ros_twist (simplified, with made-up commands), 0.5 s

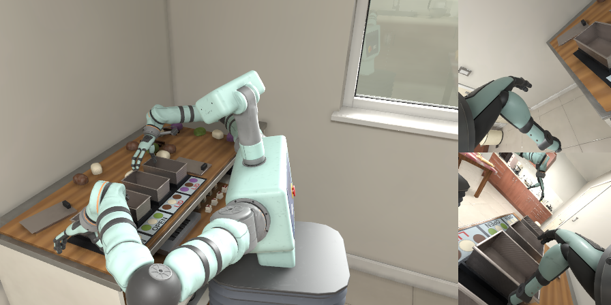R 482 -246 136, 3 27 -96, 27 93 27, 81, tips 12 -21 98, 18 99 98, 3 99 100. L 464 267 184, 0 0 -100, -100 1 0, 81, tips 13 20 98, 17 -98 99, 3 -99 100. Base. Camera 2 943 849, 12 -87 -47, -99 -13 -1

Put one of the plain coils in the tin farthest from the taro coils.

right_twist: {linear: {x: 0.024, y: -0.205, z: 0.006}, angular: {x: -0.52, y: 0.12, z: -0.04}}
right_gripper: {position: 0.081}
right_thumb: {thumb_x: 0.000, thumb_y: 0.000, thumb_z: 0.000}
right_index: {index_x: 0.000, index_y: 0.000, index_z: 0.000}
right_middle: {middle_x: 0.000, middle_y: 0.000, middle_z: 0.000}
left_twist: {linear: {x: 0.000, y: 0.000, z: 0.000}, angular: {x: 0.00, y: 0.00, z: 0.00}}
left_gripper: {position: 0.081}
left_thumb: {thumb_x: 0.000, thumb_y: 0.000, thumb_z: 0.000}
left_index: {index_x: 0.000, index_y: 0.000, index_z: 0.000}
left_middle: {middle_x: 0.000, middle_y: 0.000, middle_z: 0.000}
cmd_vel: {linear: {x: 0.000, y: 0.000}, angular: {z: 0.000}}
